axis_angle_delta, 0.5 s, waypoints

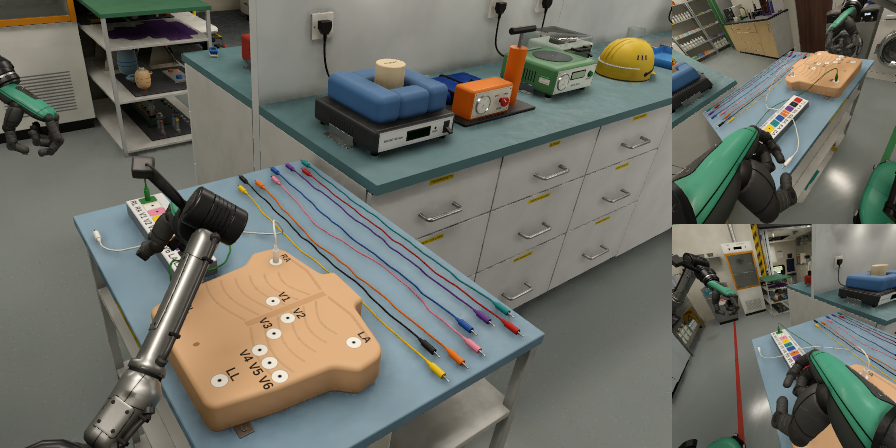R 535 -68 1029, -53 44 -73, 64 77 0, 5, tips 18 33 107, 18 62 108, 7 43 74, -10 40 66, -21 39 59. L 450 320 1036, -25 -24 -94, -88 47 11, 6, tips 18 -32 106, 18 -62 108, 6 -43 74, -9 -40 66, -21 -39 59. Base. Camera 357 -791 1523, 50 68 -53, 82 -57 5

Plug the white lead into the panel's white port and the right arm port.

right position: 0.0 0.0 0.0; gripper: 0.5; thumb: 0.0 0.0 0.0; index: 0.0 0.0 0.0; middle: 0.0 0.0 -0.1; ring: 0.0 0.0 0.0; little: 0.1 0.0 -0.1
left position: 3.7 -1.3 -0.6; rotation: 0.89 -0.35 0.29 33.1; gripper: 0.6; thumb: 0.0 0.0 0.0; index: 0.0 0.1 0.0; middle: 0.0 0.0 0.0; ring: 0.0 0.0 0.0; little: 0.0 0.0 0.0
